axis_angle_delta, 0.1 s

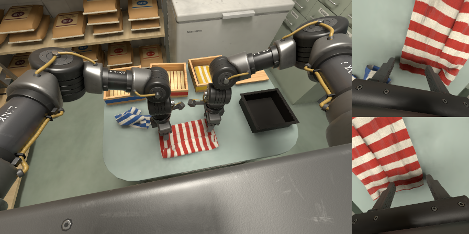R 423 -216 32, 0 0 -100, 99 -12 0, 71. L 419 -14 32, 1 0 -100, -99 -12 -1, 70. Camera 115 -12 682, 48 -9 -87, -18 -98 0

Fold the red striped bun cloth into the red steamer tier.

right position: 0.2 -0.1 0.2; rotation: 0.00 0.00 -1.00 6.0; gripper: 6.6
left position: 0.2 0.2 0.2; rotation: 0.00 0.00 1.00 6.5; gripper: 6.6
